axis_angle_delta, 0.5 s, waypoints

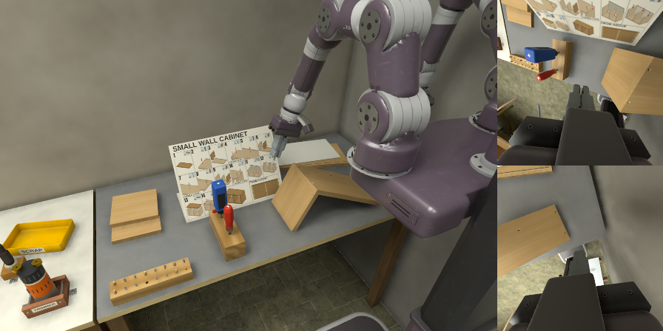R 381 -273 1118, 0 -1 -100, -20 -98 1, 0. L 434 237 1103, 0 34 -94, 0 -94 -34, 6. Base. Camera -338 649 1659, 76 -31 -57, -39 -92 -2

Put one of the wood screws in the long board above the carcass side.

right position: 0.0 -0.1 0.0; rotation: 0.99 0.13 0.04 0.1
left position: 5.4 -16.0 -5.8; rotation: 1.00 -0.01 -0.02 6.8; gripper: 0.0
base: 0.0 0.0 0.0
